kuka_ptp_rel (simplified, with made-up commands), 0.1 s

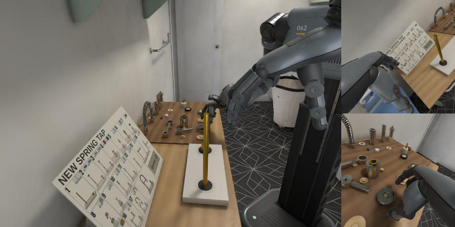R joints -28 15 -19 119 -33 -97 132, 329 -365 62, 31 -11 -94, -37 -93 -2, 42, tips 17 6 123, 27 86 125, 6 44 75, -13 40 67. L joints 67 49 -31 73 86 -83 -25, 699 213 421, 1 0 -100, -57 82 0, 96, tips 17 13 122, 29 -106 123, 6 -107 125, -18 -107 121. Torso joints 778. Base. Camera 983 374 570, -46 -78 -42, -85 53 -6

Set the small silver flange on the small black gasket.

R: PTP_REL {A1 -0.01, A2 -0.08, A3 0.06, A4 -0.03, A5 -0.02, A6 -0.03, A7 0.14}
R: GRIP(42.7)
L: PTP_REL {A1 -0.02, A2 0.02, A3 0.01, A4 0.07, A5 0.00, A6 0.00, A7 0.04}
